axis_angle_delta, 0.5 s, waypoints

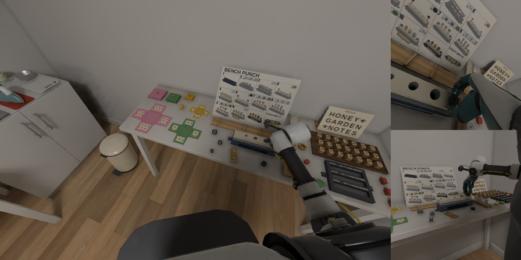R 440 -499 881, -1 0 -100, 75 -66 0, 33, tips 15 23 124, 24 70 125, 6 71 125, -10 40 64, -22 40 58. Base. Camera 69 -18 1517, 63 -10 -77, -17 -99 0

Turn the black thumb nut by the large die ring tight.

rotation: 0.01 -0.01 1.00 43.0; gripper: 2.3; thumb: 0.0 0.5 0.0; index: 0.0 -0.5 0.0; middle: 0.0 -0.7 0.0; ring: 0.0 0.0 0.2; little: 0.1 -0.1 0.1
base: 0.0 0.0 0.0
